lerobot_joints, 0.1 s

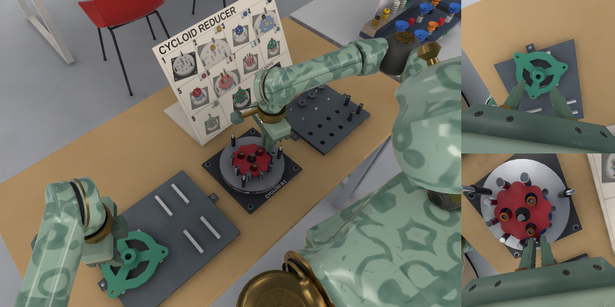R joints 99 13 -93 96 122 -105 28, 457 -1 65, -1 0 -100, 100 -4 -1, 11. L joints 103 93 -88 125 -126 116 66, 357 430 116, 1 0 -100, 96 -29 1, 50. Torso joints 271. Base. Camera 66 308 754, 50 -25 -83, -48 -88 -2
{"right_j1.pos": 99.0, "right_j2.pos": 12.8, "right_j3.pos": -93.1, "right_j4.pos": 95.8, "right_j5.pos": 122.1, "right_j6.pos": -105.2, "right_j7.pos": 28.3, "right_grip.pos": 10, "left_j1.pos": 103.3, "left_j2.pos": 93.3, "left_j3.pos": -87.7, "left_j4.pos": 124.9, "left_j5.pos": -126.0, "left_j6.pos": 115.5, "left_j7.pos": 66.1, "left_grip.pos": 46, "t1.pos": 271.0, "forward.pos": 0.0, "left.pos": 0.0, "turn_left.pos": 0.0}

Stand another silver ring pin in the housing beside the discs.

{"right_j1.pos": 98.9, "right_j2.pos": 12.7, "right_j3.pos": -93.1, "right_j4.pos": 95.8, "right_j5.pos": 122.0, "right_j6.pos": -105.2, "right_j7.pos": 28.4, "right_grip.pos": 23, "left_j1.pos": 103.3, "left_j2.pos": 93.3, "left_j3.pos": -87.6, "left_j4.pos": 124.9, "left_j5.pos": -126.0, "left_j6.pos": 115.5, "left_j7.pos": 66.1, "left_grip.pos": 46, "t1.pos": 270.9, "forward.pos": 0.1, "left.pos": 0.2, "turn_left.pos": 0.0}
